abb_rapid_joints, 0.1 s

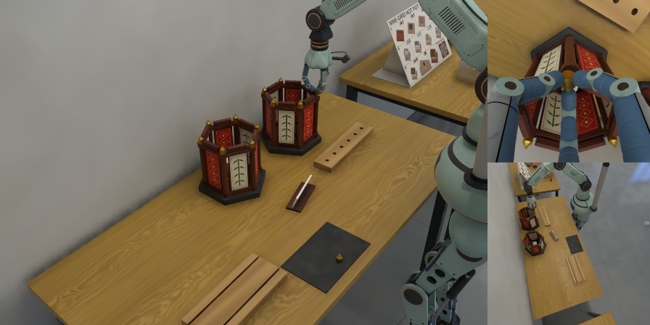R joints -1 40 86 1 51 -88, 570 15 221, 0 1 -100, 2 100 1, 12, tips 0 -15 145, 12 6 145, -12 7 145. Torso joints 321. Base. Camera -317 1346 1069, 55 -59 -59, -75 -66 -4
MoveAbsJ [-1.2,39.8,86.0,0.6,50.5,-88.3], vmax, fine, tool0;
g_MoveTo 12.2;
Set_thumb [0.0,-14.7,145.2];
Set_index [12.2,6.5,145.2];
Set_middle [-11.9,7.0,145.1];
Set_torso [321.4];
Set_base [0.0,0.0,0.0];

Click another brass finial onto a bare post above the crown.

MoveAbsJ [-1.2,39.6,86.3,0.5,50.1,-88.2], vmax, fine, tool0;
g_MoveTo 0.0;
Set_thumb [0.0,-5.0,140.6];
Set_index [4.1,0.4,140.2];
Set_middle [-2.8,1.0,140.1];
Set_base [0.1,0.0,0.0];
